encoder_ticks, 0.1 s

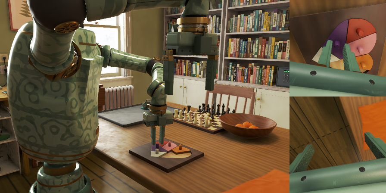R joints 150 66 -122 107 153 -121 139, 444 -367 328, 0 -1 -100, 87 50 -1, 110. L joints 90 16 -103 108 103 -94 54, 393 17 45, 0 0 -100, 94 35 0, 24. Torso joints 257. Base. Camera 337 -933 420, 0 98 -20, 100 0 1
3749,2795,665,3264,3787,669,3627,110,3071,2229,877,3278,3217,981,2658,24,257,0,0,2048

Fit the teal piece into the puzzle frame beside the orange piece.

3749,2795,665,3265,3787,669,3628,110,3116,2280,889,3331,3263,965,2647,24,257,0,0,2048
